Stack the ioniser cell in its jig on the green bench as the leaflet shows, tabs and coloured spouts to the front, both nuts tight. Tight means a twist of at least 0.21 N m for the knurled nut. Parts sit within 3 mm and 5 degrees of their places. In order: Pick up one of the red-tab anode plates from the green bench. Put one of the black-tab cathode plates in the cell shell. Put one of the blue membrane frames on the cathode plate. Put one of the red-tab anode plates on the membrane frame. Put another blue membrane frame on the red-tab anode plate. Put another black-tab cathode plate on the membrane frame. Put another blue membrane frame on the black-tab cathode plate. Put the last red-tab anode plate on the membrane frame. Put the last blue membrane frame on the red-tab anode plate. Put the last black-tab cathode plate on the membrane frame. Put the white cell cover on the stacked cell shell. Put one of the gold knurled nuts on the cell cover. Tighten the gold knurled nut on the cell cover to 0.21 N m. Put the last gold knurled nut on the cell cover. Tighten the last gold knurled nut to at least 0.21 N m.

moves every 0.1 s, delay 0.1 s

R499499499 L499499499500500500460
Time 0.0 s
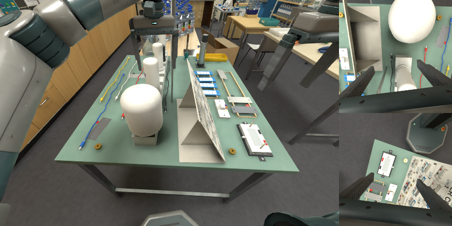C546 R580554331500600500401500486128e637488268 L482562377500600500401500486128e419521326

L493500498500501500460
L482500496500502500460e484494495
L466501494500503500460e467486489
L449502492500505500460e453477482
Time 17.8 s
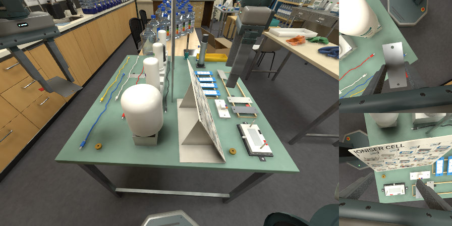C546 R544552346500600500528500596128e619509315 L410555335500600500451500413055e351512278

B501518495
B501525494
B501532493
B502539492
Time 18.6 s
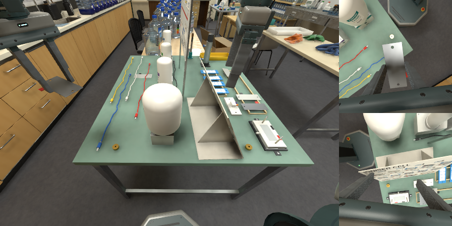C546 R544552345500600500528500596128e619509315 L410555335500600500451500413055e351512278

B504564486
B504568485
B504571484
B505574483
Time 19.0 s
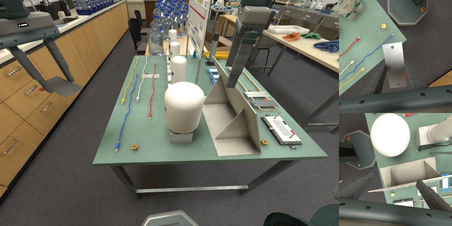C546 R544552345500600500528500596128e619509315 L410555335500600500451500413055e351512278

B505576483
B505577482
B505577482
B505577482
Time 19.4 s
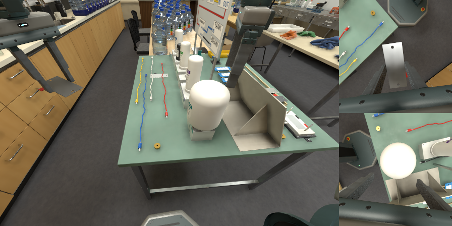C546 R544552345500600500528500596128e620509315 L410555335500600500451500413055e352512278

B505577482
B505576482
B504574483
B504571484
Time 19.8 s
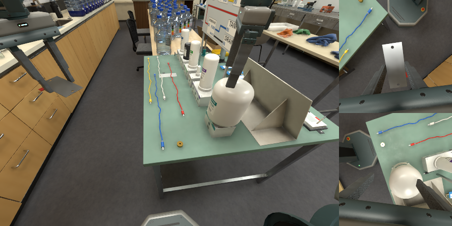C545 R544552345500600500528500596128e623509316 L410555335500600500451500413055e355512278

R501499499 B504568485
B504564485
B504559486
B503555487
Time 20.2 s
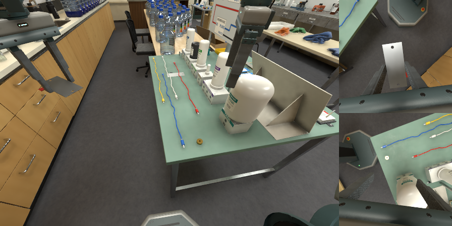C545 R544551346500600500528500596128e620509315 L410555335501600500451500413055e352512278

B503550489
B502544490
B502538492
B502532493
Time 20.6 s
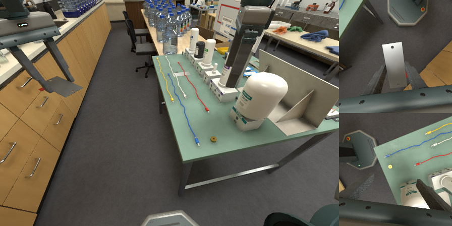C546 R544551345500600500528500596128e622509316 L411555335501600500451500413055e354512278

B502525494
B501518496
B500511497
hold
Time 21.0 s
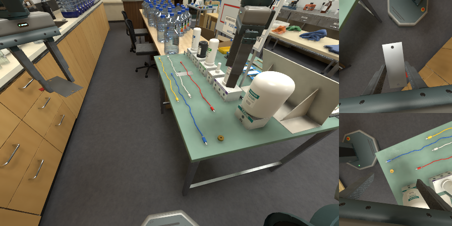C546 R544551345500600500528500596128e621509315 L411555335501600500451500413055e353512278

B503503497
B508507494
R500500500500501500500 B513512488
R497500501 B518517483
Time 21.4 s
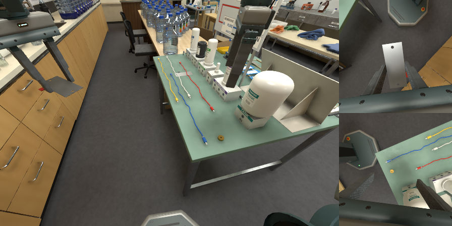C545 R544551346500600500528500596128e619509316 L410555335500600500451500413055e351512278

B524522479
B529527475
B533531470
B537534466
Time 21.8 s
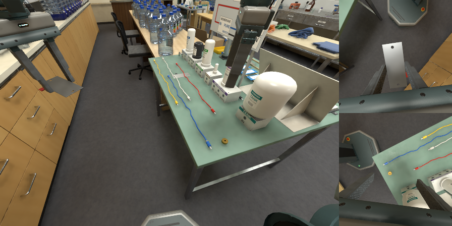C545 R544552346500600500529500596128e619509316 L410555335500600500451500413055e352512278

B542538462
B545541460
B549544457
B551546454
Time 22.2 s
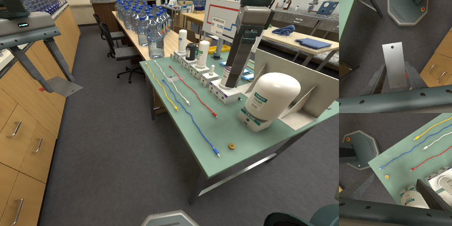C545 R544552346500600500529500596128e619509316 L410555335500600500451500413055e352512278

B554548452
B556549450
B557550450
B558551449
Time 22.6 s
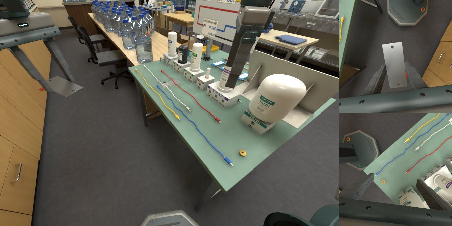C545 R544551346500600500529500596128e621509316 L410555335500600500451500413055e354512273

B558552449
B558551448
B556550450
B555549451
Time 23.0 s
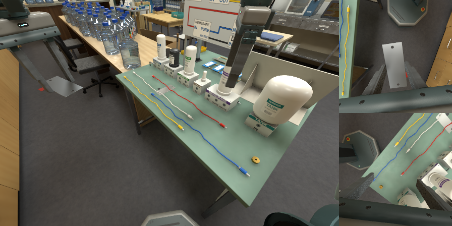C545 R544551346500600500529500596128e621509315 L410555335501600500451500413055e354512273

B553547453
B551545455
B547543458
B544540460
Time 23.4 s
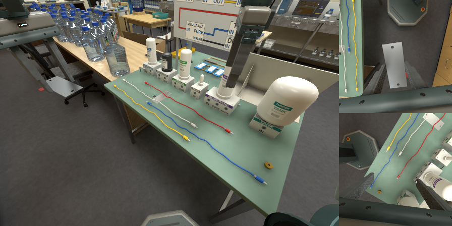C546 R544552345500600500529500596128e620509315 L410555335501600500451500413055e352512278

B540536463
B536533467
B531529472
B527525476
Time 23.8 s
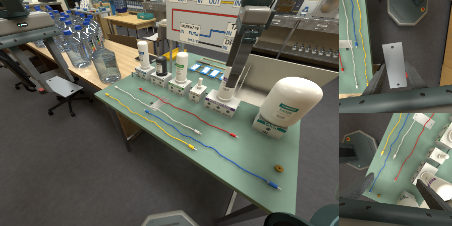C546 R544551345500600500529500596128e620509315 L410555334500600500451500413055e352512278

B522520480
B517516485
B511511490
B506506495
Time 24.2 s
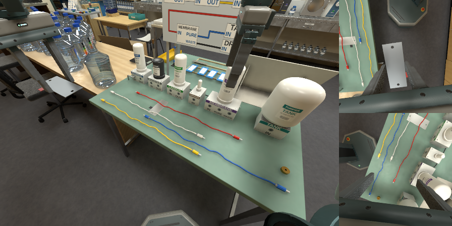C546 R544551345500600500529500596128e620509315 L411555334501600500451500413055e352512277

hold
hold
hold
hold
